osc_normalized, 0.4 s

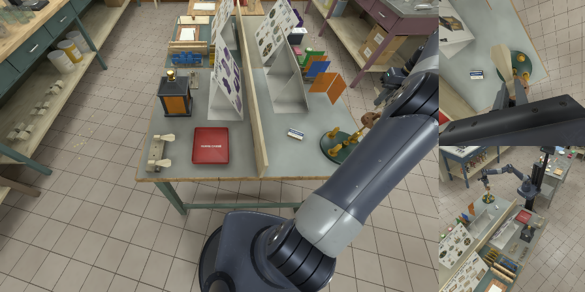R 608 -305 1129, 3 1 -100, -4 -100 -1, 15. Base. Camera 10 167 1590, 53 11 -84, 21 -98 0

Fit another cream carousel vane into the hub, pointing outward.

[-0.062, -0.009, -0.018, 0.000, 0.000, 0.000, 1.00, 0.000, 0.000, 0.000]
